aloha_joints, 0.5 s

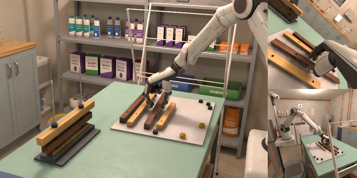R joints 44 39 94 46 38 -102, 612 -373 52, 0 -1 -100, 100 7 0, 34, tips 21 39 176, 34 94 178, 9 94 178, -14 57 94, -30 56 85. Torso joints 575. Base. Camera 221 1047 664, 32 -88 -34, -94 -35 2
[0.763, 0.680, 1.641, 0.801, 0.655, -1.776, 0.25, 0.021, 0.039, 0.176, 0.034, 0.094, 0.178, 0.009, 0.094, 0.178, -0.014, 0.057, 0.094, -0.030, 0.056, 0.085, 0.575, 0.000, 0.000, 0.000]

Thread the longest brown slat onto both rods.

[0.756, 0.696, 1.626, 0.806, 0.650, -1.774, 0.33, 0.021, 0.033, 0.176, 0.034, 0.100, 0.178, 0.009, 0.100, 0.178, -0.014, 0.058, 0.094, -0.030, 0.056, 0.085, 0.575, 0.000, 0.000, 0.000]
